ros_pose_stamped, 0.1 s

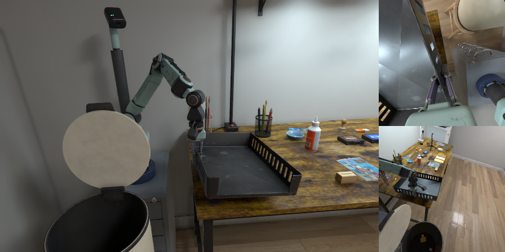R 265 -296 104, -2 -6 -100, -100 -6 2, 3. Camera 220 -900 458, 4 93 -36, 100 -6 -4
pose: {position: {x: 0.2650, y: -0.2959, z: 0.1040}, orientation: {x: 0.728, y: -0.685, z: 0.015, w: 0.028}}
gripper: {position: 0.0027}

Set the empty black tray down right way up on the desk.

pose: {position: {x: 0.2723, y: -0.2528, z: 0.0620}, orientation: {x: 0.710, y: -0.704, z: 0.021, w: -0.020}}
gripper: {position: 0.0001}
